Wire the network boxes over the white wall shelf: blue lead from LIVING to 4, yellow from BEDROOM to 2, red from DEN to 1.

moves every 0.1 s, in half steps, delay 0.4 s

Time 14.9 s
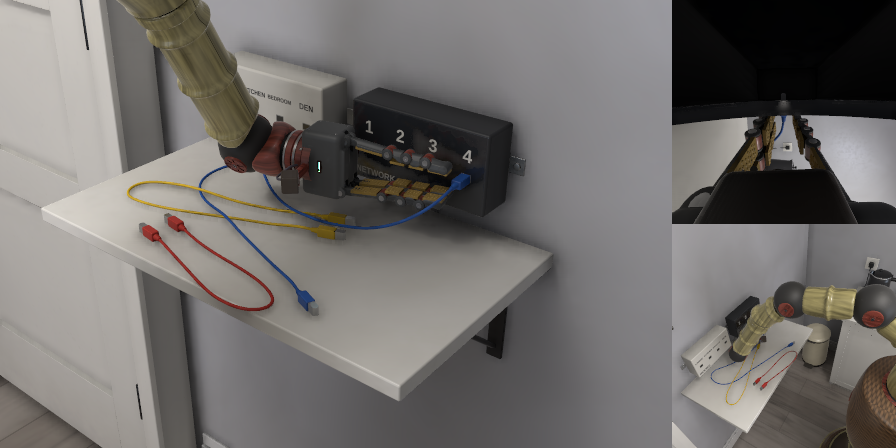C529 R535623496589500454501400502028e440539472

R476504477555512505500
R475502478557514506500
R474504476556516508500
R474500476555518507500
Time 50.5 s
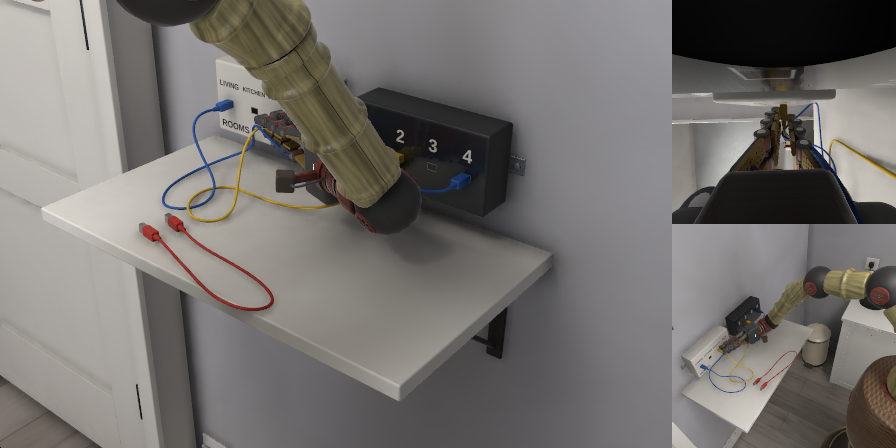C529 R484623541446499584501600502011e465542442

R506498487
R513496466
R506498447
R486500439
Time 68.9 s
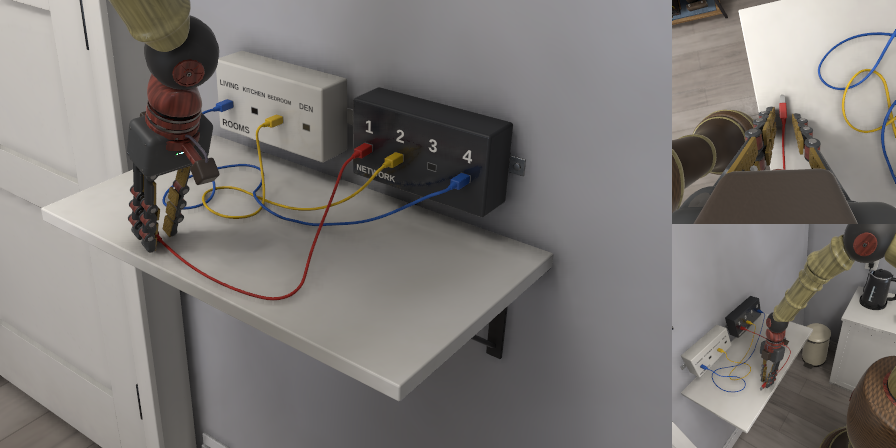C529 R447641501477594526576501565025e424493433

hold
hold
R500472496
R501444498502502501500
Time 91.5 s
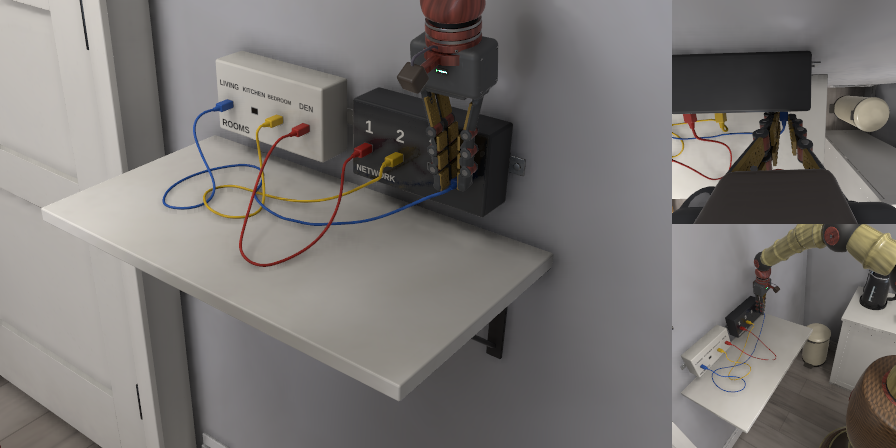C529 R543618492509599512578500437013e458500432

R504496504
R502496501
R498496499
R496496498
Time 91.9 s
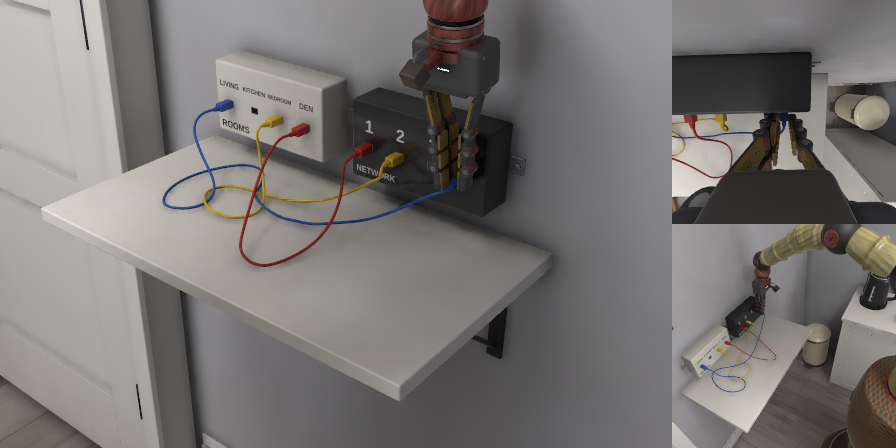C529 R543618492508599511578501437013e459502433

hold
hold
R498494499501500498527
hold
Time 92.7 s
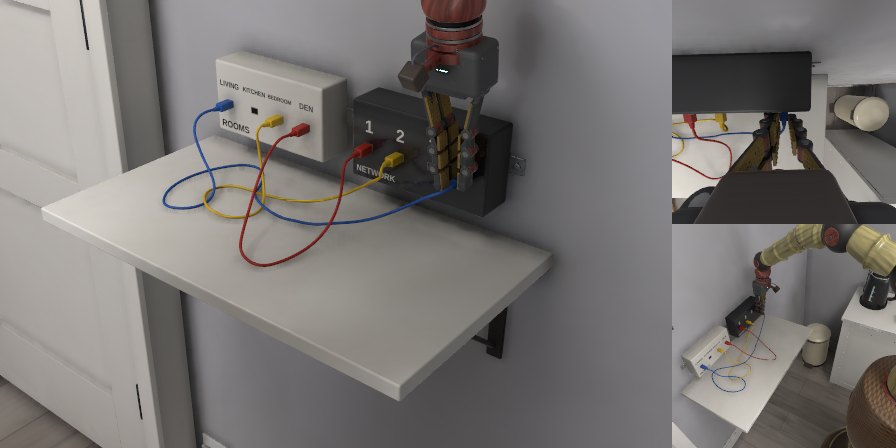C529 R543618492509599512578500438013e459501432

hold
hold
R496486496
R493466492
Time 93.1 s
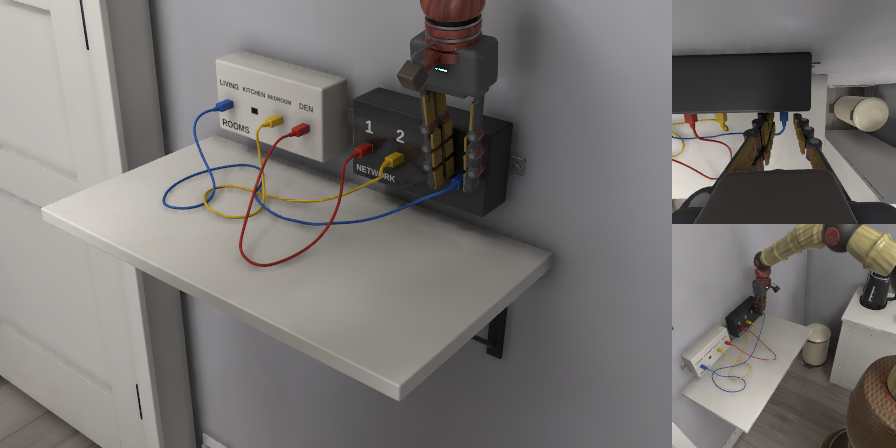C529 R543618492509599512578500437035e458500432

R485442481
R475426470
R465420458
R461420453
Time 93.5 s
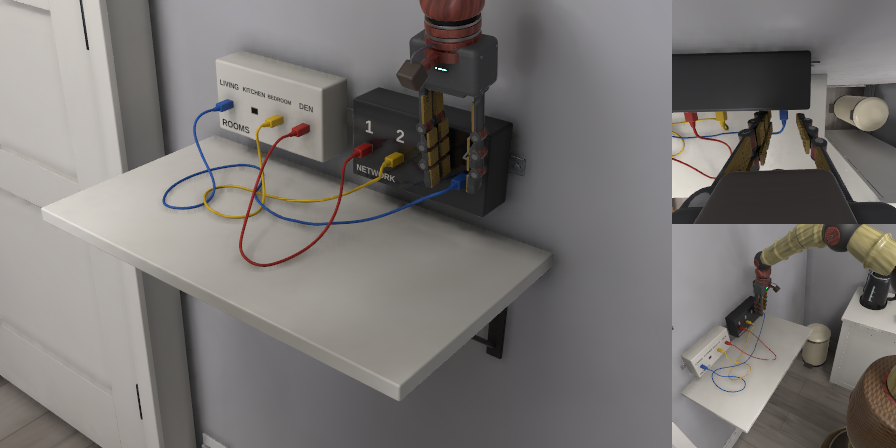C529 R543617492509599512578500437040e458500432

R463432457
R471450468
R483472480
R493488492
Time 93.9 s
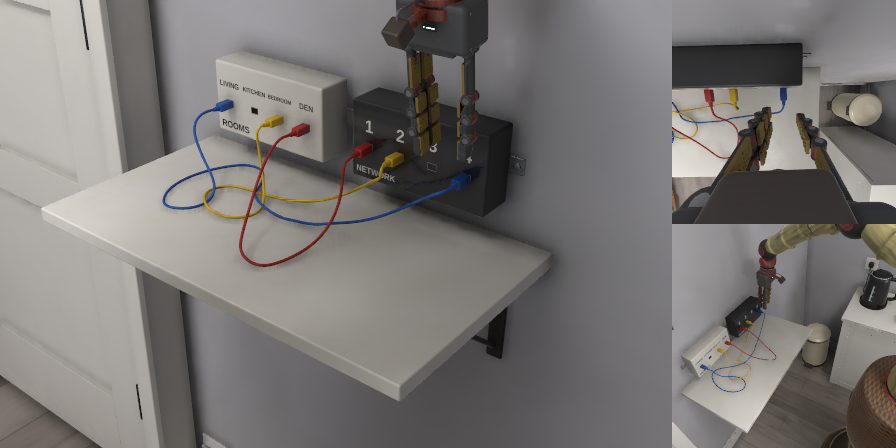C529 R538602485510599512578500438040e451489426

hold
hold
hold
hold
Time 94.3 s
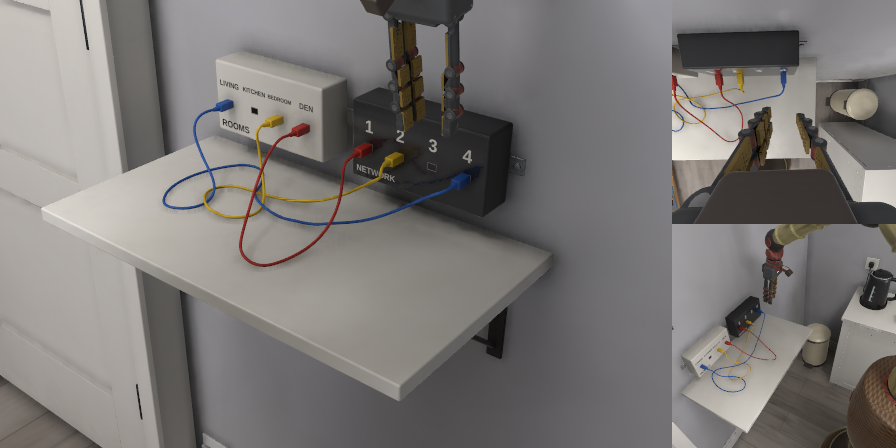C529 R533593480510599512578500437040e445481421

R497496496
R497496496
R497496496
hold
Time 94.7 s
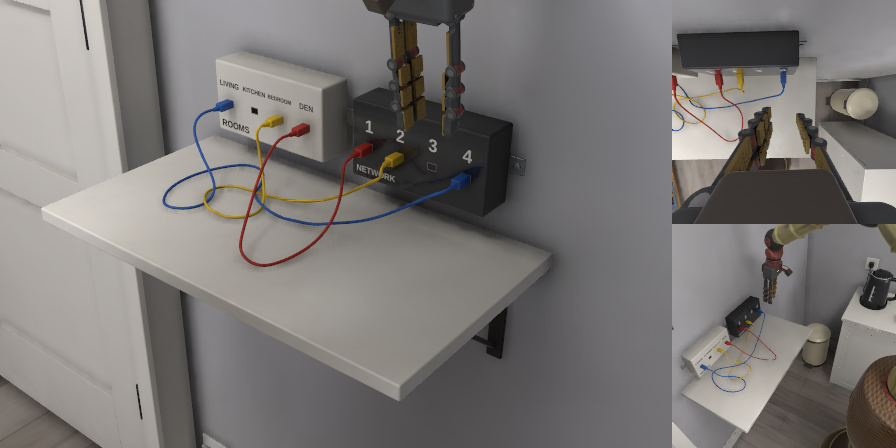C529 R533593480510599512578500437040e445481420

hold
hold
hold
hold
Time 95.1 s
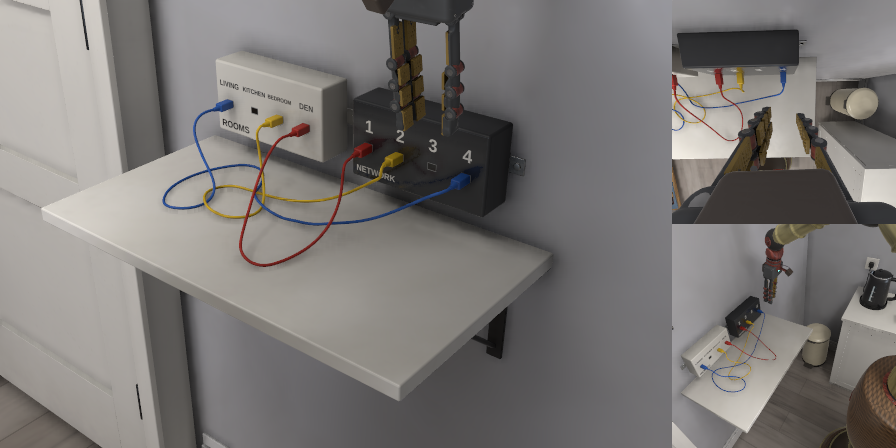C529 R533593479510599512578500437040e444480420

hold
hold
hold
hold
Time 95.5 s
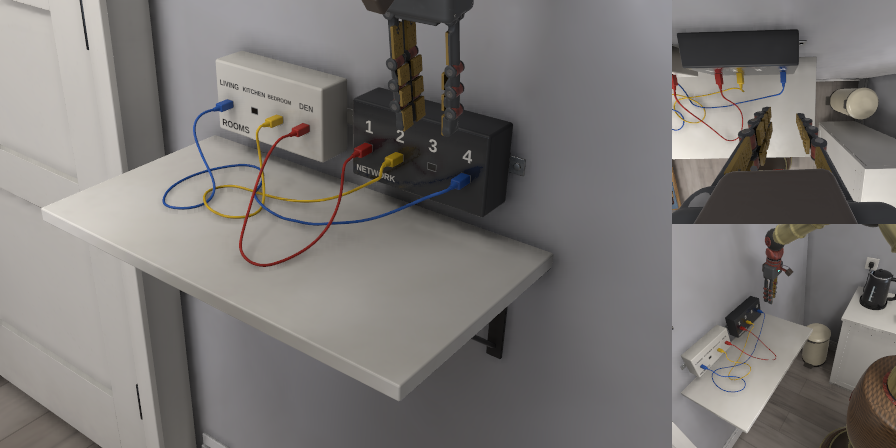C529 R533593479510599512578500437040e444480420

hold
hold
hold
hold
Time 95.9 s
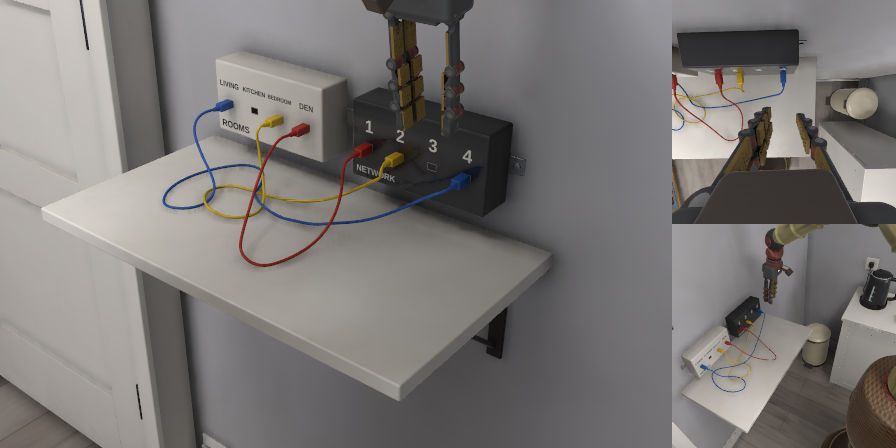C529 R533593479509599512578500437040e444480420

done
